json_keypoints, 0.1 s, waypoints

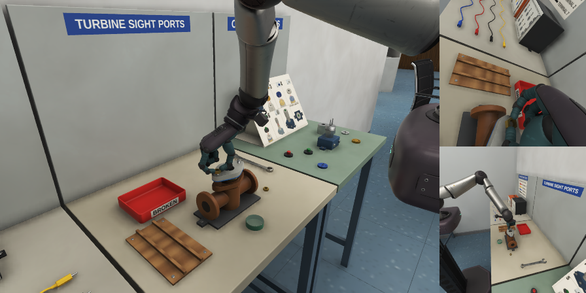R 549 39 136, 0 -1 -100, 51 86 0, 5, tips 18 32 106, 20 59 108, 6 45 63, -11 42 56, -22 42 51. Base. Camera 121 544 505, 58 -71 -40, -78 -63 -1
{"arm": {"points": [548.9, 40.0, 256.0, 542.5, 28.7, 136.1, 555.3, 50.1, 136.0], "thumb": [18.2, 32.2, 106.5], "index": [20.3, 59.3, 108.5], "middle": [6.3, 45.1, 62.7], "ring": [-10.5, 42.3, 56.2], "little": [-22.0, 41.6, 50.9]}, "base": [0.0, 0.0, 0.000]}

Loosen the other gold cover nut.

{"arm": {"points": [547.9, 42.7, 255.3, 552.6, 33.9, 135.3, 543.3, 51.6, 135.3], "thumb": [19.9, 40.0, 102.3], "index": [21.1, 47.9, 101.7], "middle": [6.3, 43.7, 63.9], "ring": [-9.8, 41.5, 56.9], "little": [-21.3, 40.8, 51.7]}, "base": [-0.2, -0.5, 0.000]}
